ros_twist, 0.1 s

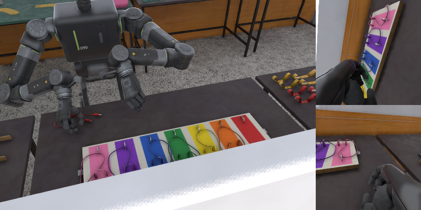R 491 -106 26, 27 42 -86, 84 -54 0, 13, tips 18 27 106, 18 67 107, 7 44 74, -10 40 66, -22 39 60. L 512 158 102, 15 52 -84, -96 29 1, 14, tips 18 -27 107, 17 -67 108, 7 -43 74, -10 -40 66, -22 -39 60. Base. Camera 1258 35 748, -74 19 -65, 26 97 -1

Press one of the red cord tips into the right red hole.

right_twist: {linear: {x: -0.018, y: 0.000, z: 0.012}, angular: {x: 0.00, y: -0.02, z: 0.00}}
right_gripper: {position: 0.013}
right_thumb: {thumb_x: 0.000, thumb_y: 0.000, thumb_z: 0.000}
right_index: {index_x: 0.000, index_y: 0.000, index_z: 0.000}
right_middle: {middle_x: 0.000, middle_y: 0.000, middle_z: 0.000}
right_ring: {ring_x: 0.000, ring_y: 0.000, ring_z: 0.000}
right_little: {little_x: 0.000, little_y: 0.000, little_z: 0.000}
left_twist: {linear: {x: -0.021, y: 0.000, z: 0.012}, angular: {x: 0.00, y: 0.00, z: 0.00}}
left_gripper: {position: 0.013}
left_thumb: {thumb_x: 0.000, thumb_y: 0.000, thumb_z: 0.000}
left_index: {index_x: 0.000, index_y: 0.000, index_z: 0.000}
left_middle: {middle_x: 0.000, middle_y: 0.000, middle_z: 0.000}
left_ring: {ring_x: 0.000, ring_y: 0.000, ring_z: 0.000}
left_little: {little_x: 0.000, little_y: 0.000, little_z: 0.000}
cmd_vel: {linear: {x: -0.170, y: 0.036}, angular: {z: 0.00}}
